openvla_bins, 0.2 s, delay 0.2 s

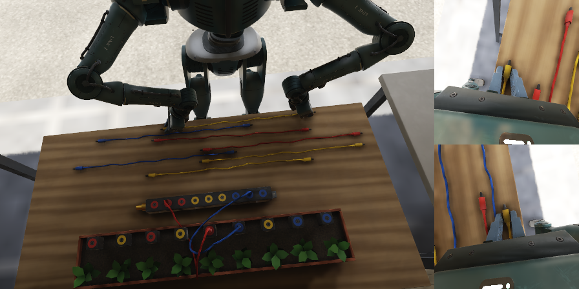R -195 -66 1012, -47 40 79, -11 -91 40, 19. L 362 -131 1015, 53 28 80, 11 91 -40, 19. Base. Camera 1729, -4 -40 -92

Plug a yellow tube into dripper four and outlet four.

128 127 126 127 127 128 1 128 127 126 127 128 128 0 128 128 128
